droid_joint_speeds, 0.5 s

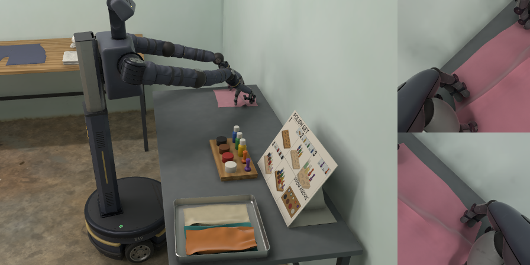R joints 72 -6 -91 33 46 -52 60, 726 18 14, 2 0 -100, 100 -6 2, 77, tips 15 -2 124, 24 90 126, 6 90 125, -10 41 66, -21 39 60. L joints 68 23 -77 42 72 -40 1, 751 210 15, 2 0 -100, -95 30 -2, 40, tips 15 -19 124, 24 -74 125, 6 -74 125, -10 -40 66, -21 -39 60. Torso joints 667. Base. Camera -190 -1947 1070, 27 82 -50, 95 -31 -1

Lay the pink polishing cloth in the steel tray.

[0.00, 0.06, -0.02, 0.15, -0.05, -0.06, 0.09, 0.29, 0.001, 0.009, 0.002, 0.000, 0.000, 0.000, 0.000, 0.000, 0.000, 0.000, 0.000, 0.000, 0.000, 0.000, 0.000, 0.00, 0.00, 0.00, -0.01, 0.01, 0.00, -0.02, 0.60, 0.000, 0.000, 0.000, 0.000, 0.000, 0.000, 0.000, 0.000, 0.000, 0.000, 0.000, 0.000, 0.000, 0.000, 0.000, 0.000, 0.000, 0.000, 0.000]
